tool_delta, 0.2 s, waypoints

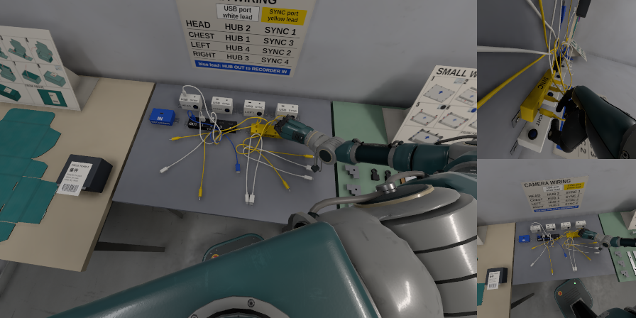R 185 674 463, 0 43 90, -100 -4 1, 6, tips 18 32 106, 18 62 108, 6 44 67, -10 42 59, -22 40 54. Base. Head -18 65. Camera 741, 0 91 41, 100 0 0

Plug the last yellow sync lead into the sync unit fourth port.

R500500500500500500499t500501500i500500500m500499506r500499506l500499504 B500500500
